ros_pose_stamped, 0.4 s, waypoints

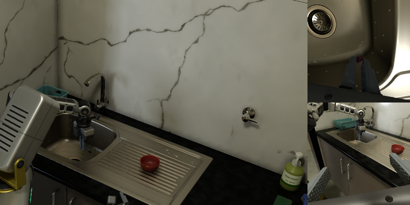R 348 -67 1080, -8 97 -22, 96 14 26, 110. L 308 543 864, 0 -5 -100, 46 -89 5, 11. Camera 223 -1062 2021, 21 85 -48, 98 -19 10
right_pose: {position: {x: 0.3476, y: -0.0673, z: 1.0804}, orientation: {x: -0.447, y: -0.642, z: -0.479, w: 0.398}}
right_gripper: {position: 0.1100}
left_pose: {position: {x: 0.3079, y: 0.5434, z: 0.8635}, orientation: {x: 0.971, y: 0.238, z: -0.004, w: 0.024}}
left_gripper: {position: 0.0108}

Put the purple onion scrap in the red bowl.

right_pose: {position: {x: 0.3478, y: -0.0673, z: 1.0802}, orientation: {x: -0.447, y: -0.642, z: -0.479, w: 0.398}}
left_pose: {position: {x: 0.4303, y: 0.4752, z: 0.8933}, orientation: {x: 0.974, y: 0.212, z: 0.086, w: -0.001}}
left_gripper: {position: 0.0082}
